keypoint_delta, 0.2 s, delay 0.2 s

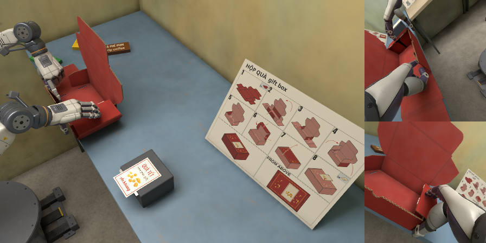R -341 728 632, 17 95 25, 76 -29 59, 96, tips 15 -11 123, 21 100 125, 4 105 125, -12 106 121, -28 103 103. L -511 784 854, -4 100 8, -64 -8 77, 0, tips 35 -81 85, 29 -141 100, 6 -40 64, -10 -38 59, -22 -38 55. Camera 1604, 0 76 65, 100 1 0

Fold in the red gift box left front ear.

R503513504499494497484512486t500500500i499490502m501497500r500500500l500500500 L495501488500500501500500500t503498500i498494492m500500500r500500501l500500500
